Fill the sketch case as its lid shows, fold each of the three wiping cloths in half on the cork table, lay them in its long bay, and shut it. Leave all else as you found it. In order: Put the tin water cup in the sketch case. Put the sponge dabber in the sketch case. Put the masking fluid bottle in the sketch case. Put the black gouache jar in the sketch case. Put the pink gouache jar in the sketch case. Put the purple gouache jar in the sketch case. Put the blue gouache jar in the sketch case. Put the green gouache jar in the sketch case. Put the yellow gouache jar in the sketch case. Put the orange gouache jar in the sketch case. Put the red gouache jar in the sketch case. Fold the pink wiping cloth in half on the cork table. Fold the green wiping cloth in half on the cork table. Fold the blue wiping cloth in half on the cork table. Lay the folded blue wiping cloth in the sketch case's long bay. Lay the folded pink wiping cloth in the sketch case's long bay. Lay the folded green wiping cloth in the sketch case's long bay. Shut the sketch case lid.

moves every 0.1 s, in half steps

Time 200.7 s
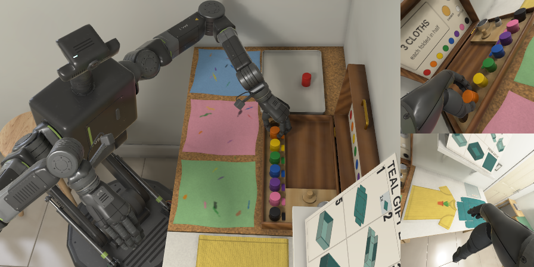C550 R427769406500600500577500436096t515488623i521606624m504606625r487607622l472604602e342760402 L530847536500600500416500554027t515475624i524434626m506433626r490457556l478458551e481792623

Lt500502500i500498500m500498500
Lt500502500i500497500m500498500
Lt500502500i500497500m500497500
Lt500506500i500492500m500493500r500502504l500502503
Lt500504500r500501503l500501503
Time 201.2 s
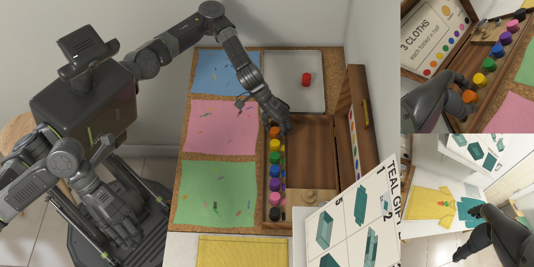C550 R427769406500600500577500436096t515488623i521606624m504606625r487607622l472604602e342760402 L530847536500600500416500554035t515479624i524429626m506428626r490457557l478458551e481792623

Lr500502507l501502506
Ll500500504
Lr500500504
Lr500500502l500500502
Lr500500502
hold
